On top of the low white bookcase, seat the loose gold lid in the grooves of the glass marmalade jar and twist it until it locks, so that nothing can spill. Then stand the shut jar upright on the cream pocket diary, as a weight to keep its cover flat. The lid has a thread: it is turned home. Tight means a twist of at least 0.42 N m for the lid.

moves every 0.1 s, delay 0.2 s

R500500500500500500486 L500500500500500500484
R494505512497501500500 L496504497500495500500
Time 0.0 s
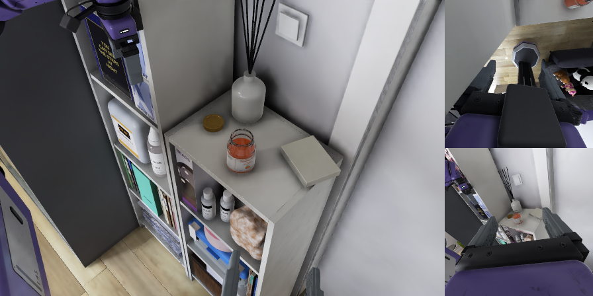C550 R520623296517507598597514482094e455669202 L452630410500600500547500412094e375607423

R485514531493502501500 L491510493500488500500
R476522550490502501500 L485515489500481500500
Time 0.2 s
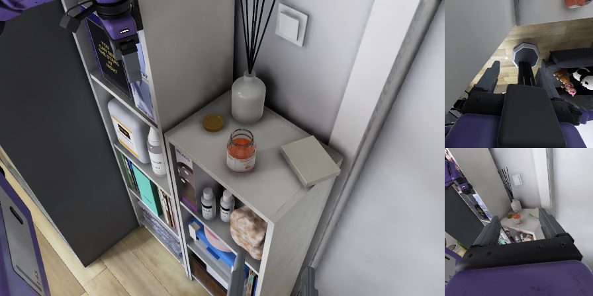C550 R520623296517507598597514482080e455669202 L452630410500600500547500412078e376607423

R471527561488503501500 L482518487500476500500
R468529565487503502500 L480519486500474500500e478500502
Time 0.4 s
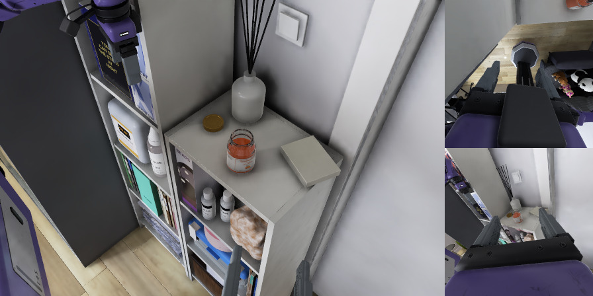C550 R518625301518511598597514481080e456668202 L451632408500600500553500415078e374607424

R468530566486503502500 L481520485500474500500e480503504
R469530565486503502500 L481520485499474500500e482506507
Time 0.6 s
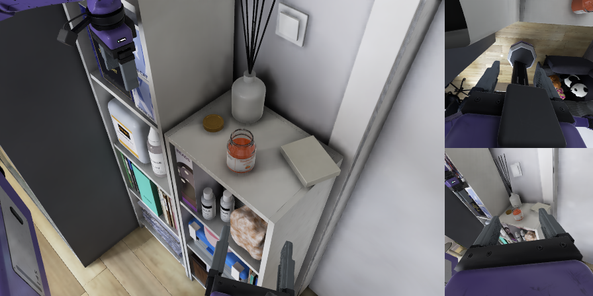C550 R514629310519517597597513479080e457666203 L448635406500600500563500423078e371606424

R471530566486503501500 L481520484499474500500e484509509
R472529567487504501500 L481519485499474500500e486510511
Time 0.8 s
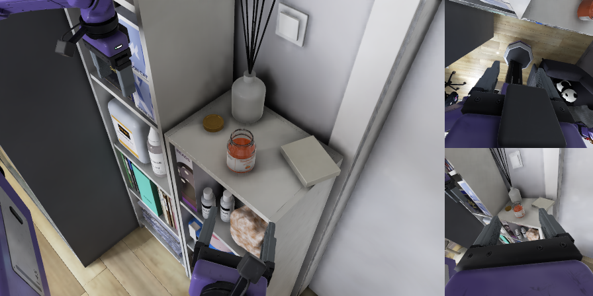C550 R509634321520525595596513476080e459661204 L445638404501600501574500432078e368606424

R473529568487504501500 L480519485500474501500e488511511
R474529568487504502500 L484516488500479501500e491509509
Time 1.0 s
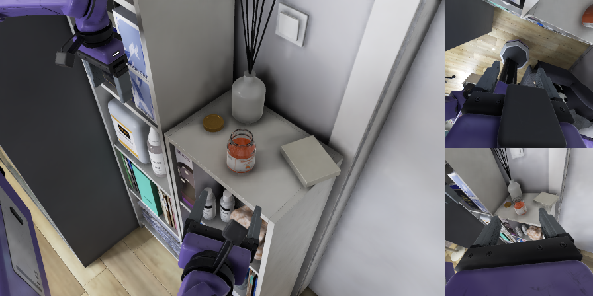C550 R505639331522532592596512473080e463654207 L442641402501600500582500443078e365608426

R476528568487503502500 L490511493500486500500
R479528569486503502500
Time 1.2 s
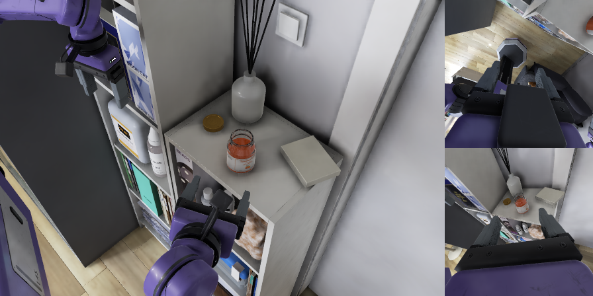C550 R501643341523538589595511471080e468645212 L439644400500600500589500455078e363609427

R481528569486503501500
R483527571487504501500
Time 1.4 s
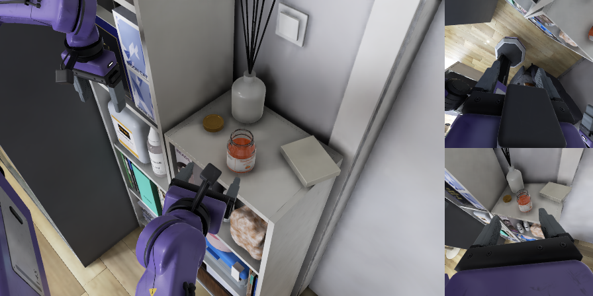C550 R498647352524545586594510468080e472635219 L438645398500600500592500462078e362610429

R484526571487504501500 L499500500
R485526572487504501500
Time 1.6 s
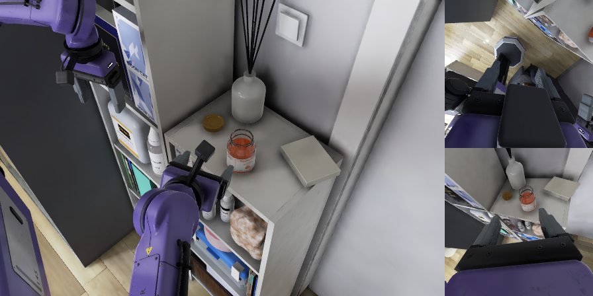C550 R495652362525552582594509466080e475626230 L438646398500600500593500463078e362611429

R486526572487503501500
R487525572487503501500
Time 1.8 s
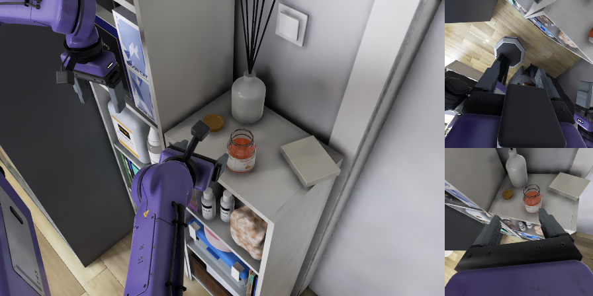C550 R493656373526558578593507464080e477618243 L438646398500600500593500463078e362611429

R488525573487503501500
R488525572488504502500
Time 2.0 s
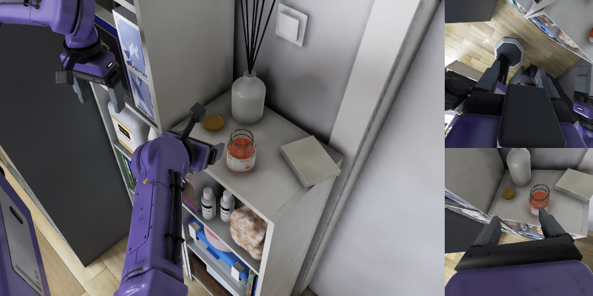C550 R491660384527563573592505462080e478614257 L437646398500600500593500463078e362611429

R489525572488504502500
R496526570490503501500
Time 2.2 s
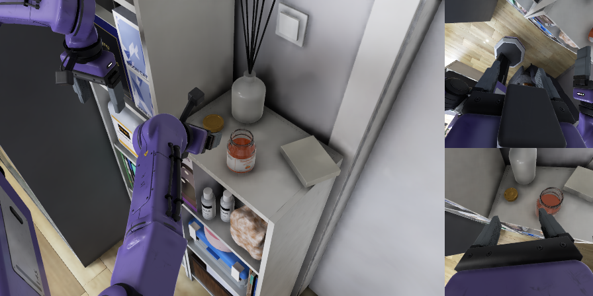C550 R490664395527568568592503460080e477612271 L437646398500600500593500463078e362611429

R506528567492502501500
R514528559
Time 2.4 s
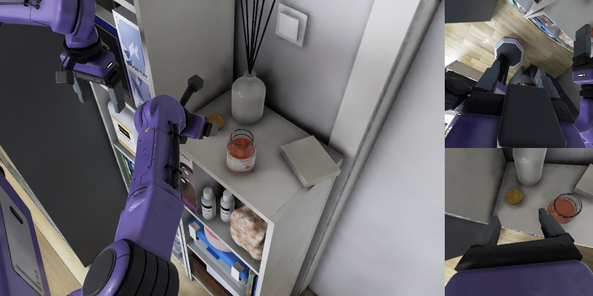C550 R489668406528573562591502458080e476614285 L437646398500600500593500463078e362611429

R520525549
R518518535
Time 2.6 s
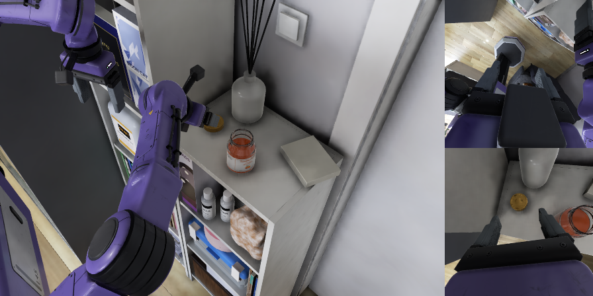C550 R490672416528576558590500457080e473618298 L437646399500600500593500463078e362611429

R512510520
R506504509
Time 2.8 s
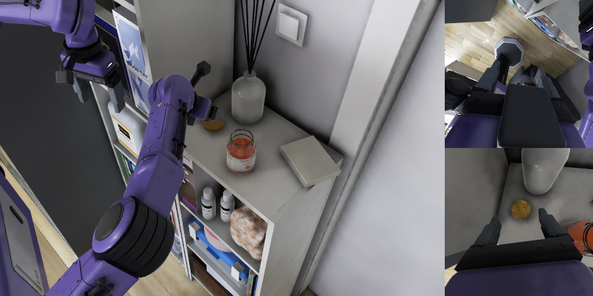C550 R493676424528577557590500457080e472625307 L437646399500600500593500463078e362611429

hold
hold
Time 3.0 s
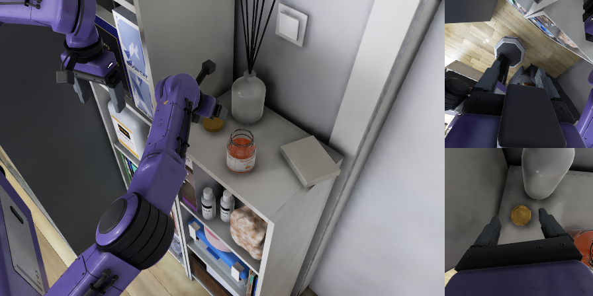C550 R495678427527577557590500457080e470629311 L438646399500600500593500463078e362611429

hold
hold
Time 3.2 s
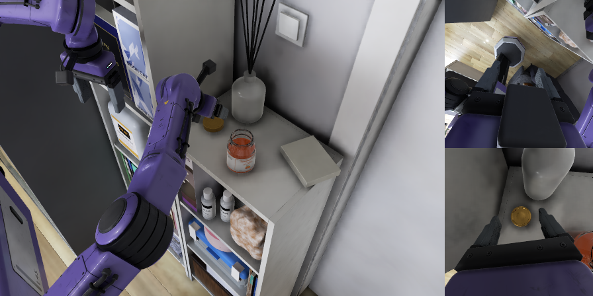C550 R495678427528577558590500457080e470630312 L437646398500600500593500463078e362611429

hold
R501502500
R502515504
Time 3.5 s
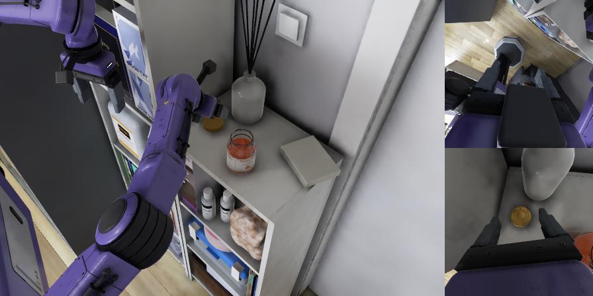C550 R495678427528577558590500457080e470630312 L437646398500600500593500463078e362611429

R504529508
R505537510
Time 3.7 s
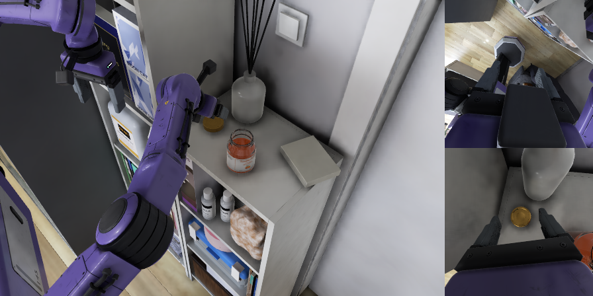C550 R495678427528577558590500457080e470630312 L437646398500600500593500463078e362611429

R505536510
R504529508
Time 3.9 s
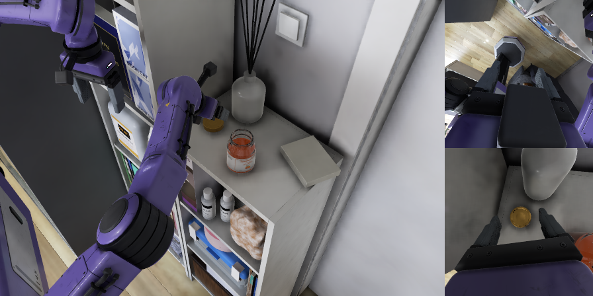C550 R496681428528577558590500457080e470632313 L437646398500600500593500463078e362611429

R502522506
R501513504
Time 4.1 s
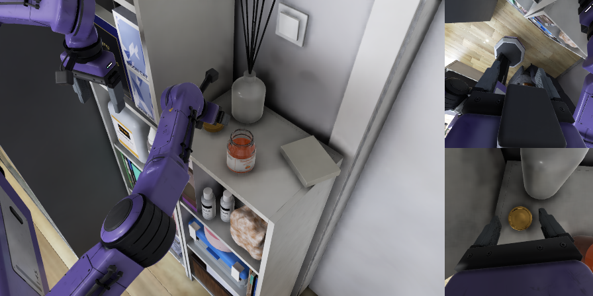C550 R497687430528577558590500457080e470635315 L437646398500600500593500463078e362611429

hold
hold
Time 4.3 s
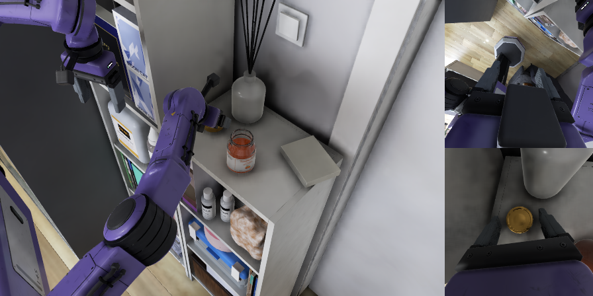C550 R497691431528577558590500457080e470638317 L438646399500600500593500463078e362611429

R500501500500500500460
R500500500500500500460
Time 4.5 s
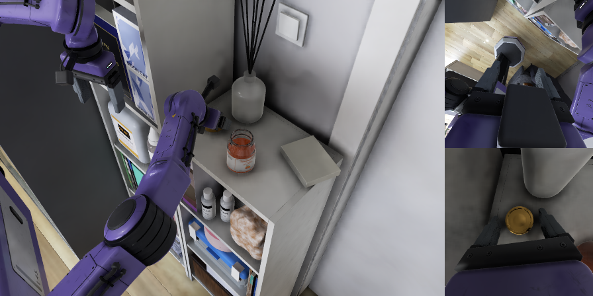C550 R497693431528577558590500457080e470639317 L437646398500600500593500463078e362611429

R500500499500500500460
R500500499500500500490
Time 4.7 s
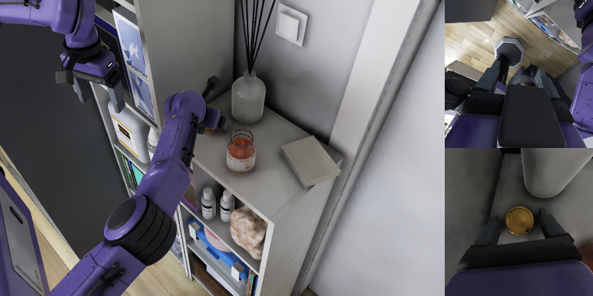C550 R497693432528577558590500457068e470639317 L437646398500600500593500463078e362611429

R500500500500500500490
R500500500500500500490
hold
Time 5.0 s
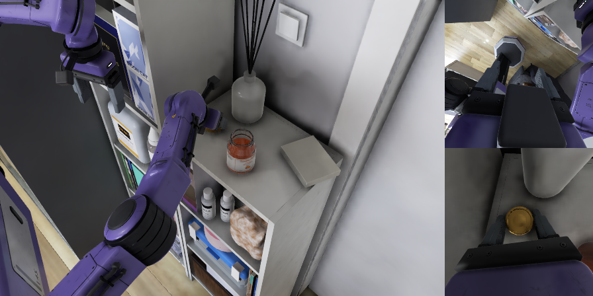C550 R497693431528577558590500457060e470639317 L437646398500600500593500463078e362611429

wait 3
R501489497500501500500
R501478492500503500500
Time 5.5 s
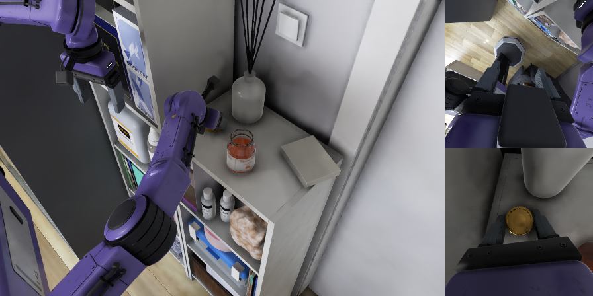C550 R497693431528577558590500457060e470639317 L437646398500600500593500463078e362611429

R501463483500508500500
R501453473500512500500e497458479
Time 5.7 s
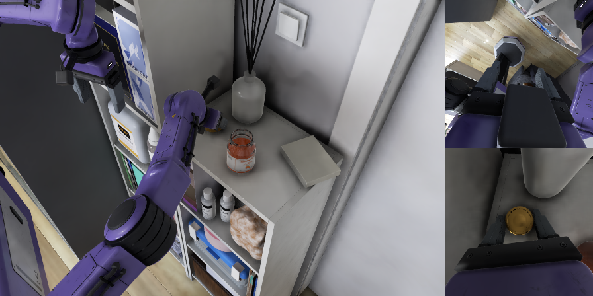C550 R497692431528577558590500456060e470639317 L437646398500600500593500463078e362611429

R501447466500515500500e494452475
R501446462500516500500
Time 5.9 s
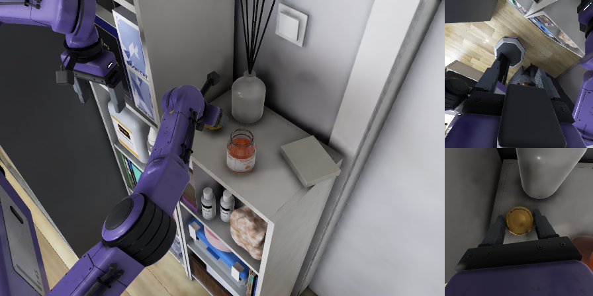C550 R498687429530577557588500453060e470635316 L438646399500600500593500463078e362611429

R501451457499516500500
R501458453499516500500
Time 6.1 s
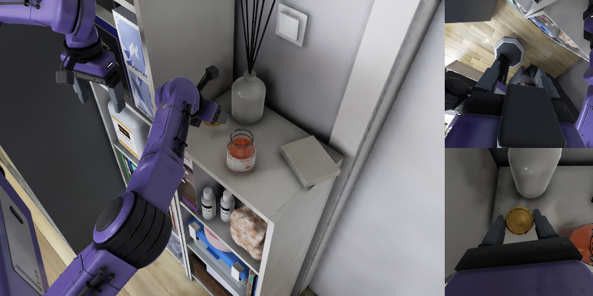C550 R498678424535576554584500446060e470628312 L437646398500600500593500463078e362611429

R502469449499514500500
R502478449500513500500
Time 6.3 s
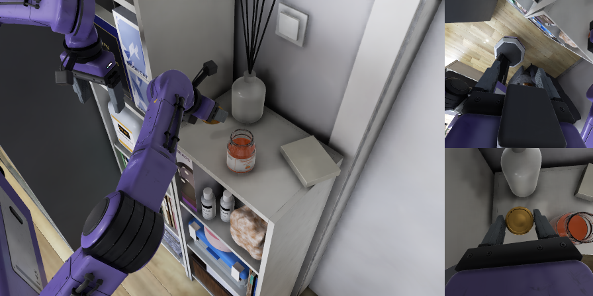C550 R498671417539576551579500439060e468621307 L437646398500600500593500463078e362611429

R501486457
R501492468500506501500
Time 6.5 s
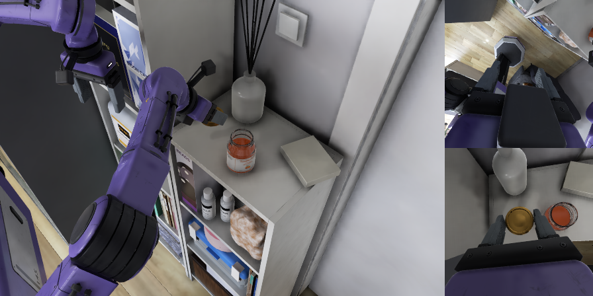C550 R498666410543576548574500433060e468615302 L437646399500600500593500463078e362611429

R501496481
hold
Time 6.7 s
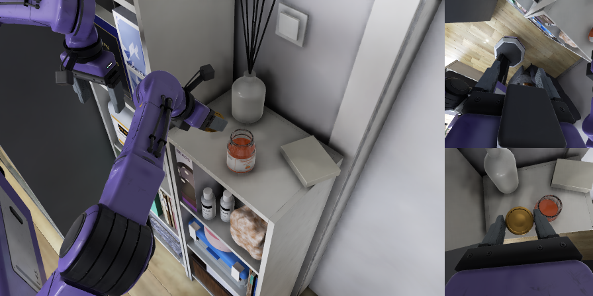C550 R498663403546576546571500430060e467611296 L437646398500600500593500463078e362611429

R500500497
hold
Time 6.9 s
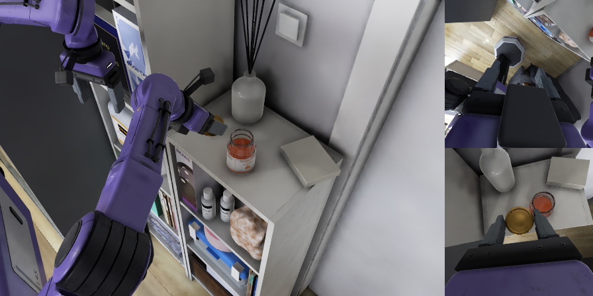C550 R498663400546576545570500429060e467609292 L437646398500600500593500463078e362611429

hold
hold
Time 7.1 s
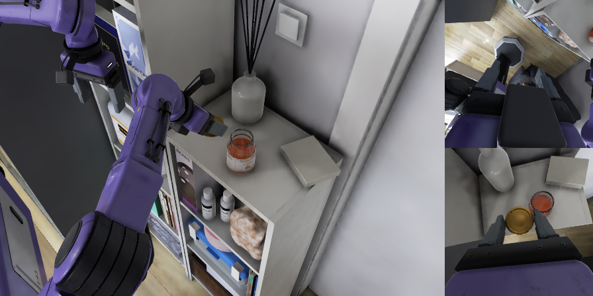C550 R498663400546577545570500428060e467609292 L437646398500600500593500463078e362611429

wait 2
R515502497499500494500
R530504495498500488500
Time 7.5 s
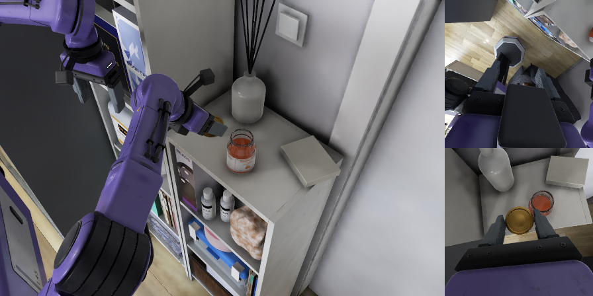C550 R498663400546577545570500428060e467609292 L437646398500600500593500463078e362611429

R543506493497500483500
R546506492497500482500
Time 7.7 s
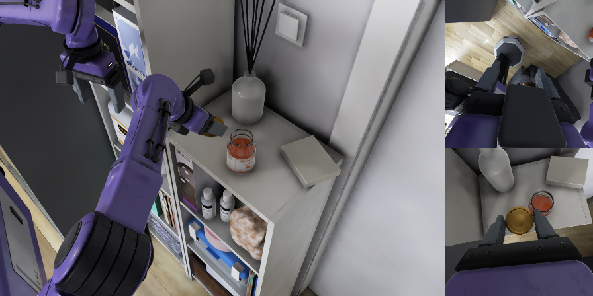C550 R498663399546576545570500428060e467609292 L437646398500600500593500463078e362611429

R537507494498500486500
R525508495
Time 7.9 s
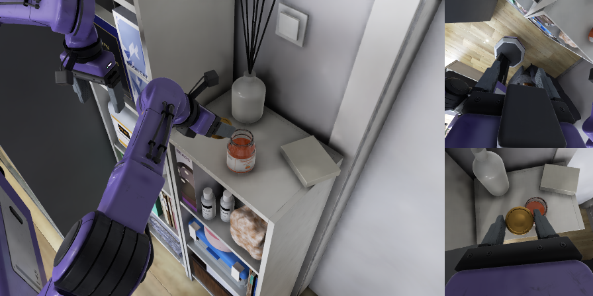C550 R504664398552573544569493428060e467609292 L437646398500600500593500463078e362611429

R516506497
R512504497500500499500
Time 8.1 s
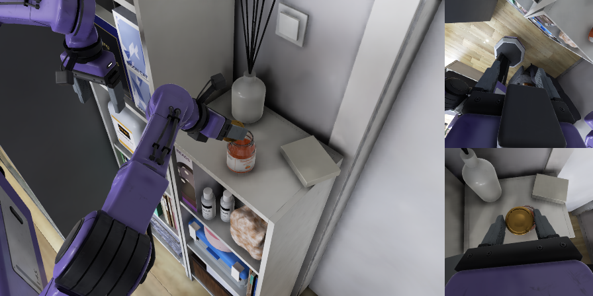C550 R511665397559569543569486429060e467609292 L438646398500600500593500463078e362611429

R509504498501500504500
R507505499501500510500
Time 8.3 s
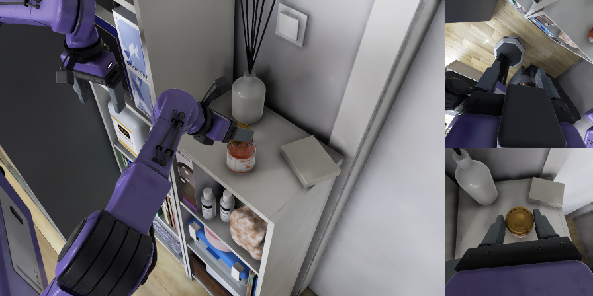C550 R514666396561567542568483429060e468609292 L438646398500600500593500463078e362611429

R505506499502500516500
R504506499503500518500
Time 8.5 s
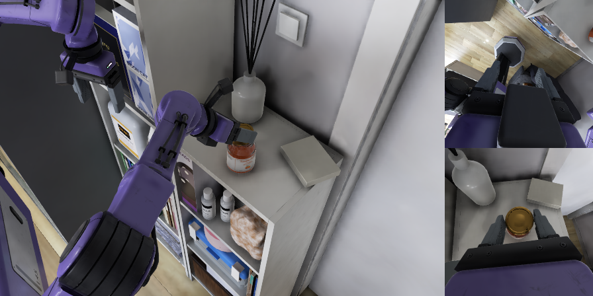C550 R515667396560567542568484429060e469610292 L437646398500600500593500463078e362611429

R502507499503500515500
R502506499
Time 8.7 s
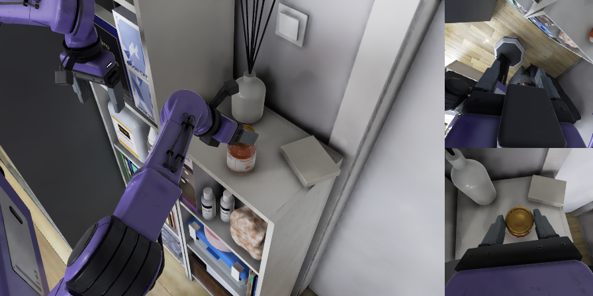C550 R516667396556571543569489429060e471612291 L437646398501600500593500463078e362611429

R501504500
hold
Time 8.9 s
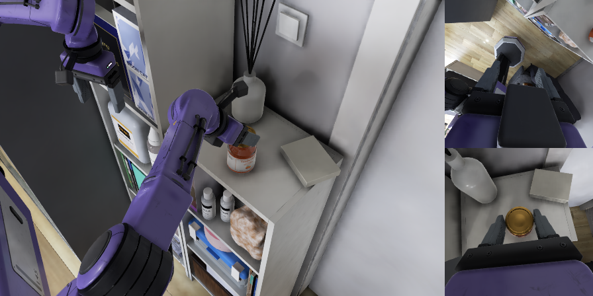C550 R517669396549575544570497428060e474614290 L437646398500600500593500463078e362611429

L500500500
R499503500499500500500
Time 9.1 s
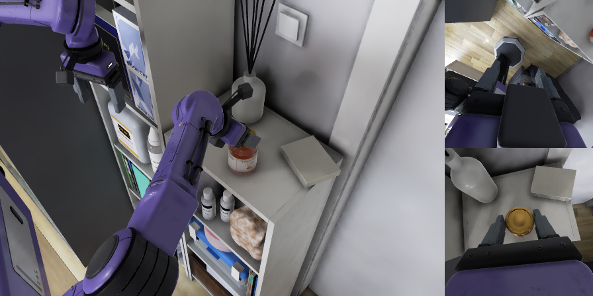C550 R517669396546576545570500428060e475615289 L438646398500600500593500463078e362611429

hold
hold
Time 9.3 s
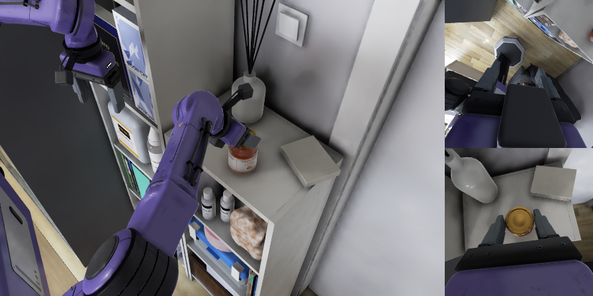C550 R517669396546576546570501428060e475615289 L437646398500600500593500463078e362611429

R500503500499500500534
R500502500
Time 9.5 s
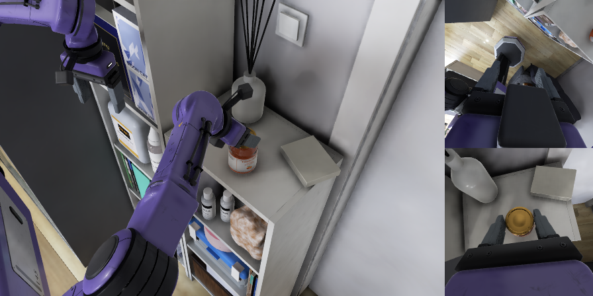C550 R517669396547576546570500428060e475615289 L437646398500600500593500463078e362611429

hold
hold
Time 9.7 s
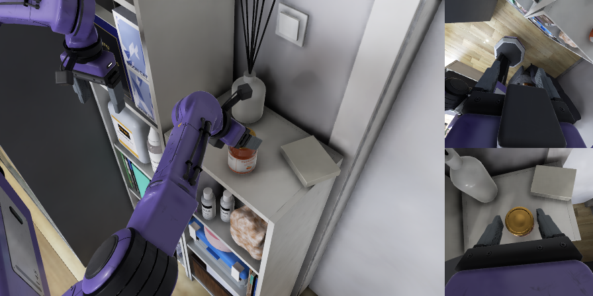C550 R517670396547576545570500428087e475615290 L437646398500600500593500463078e362611429

R500500500501500500500 L501500499
R501504501505498496500e499496495 L507501498
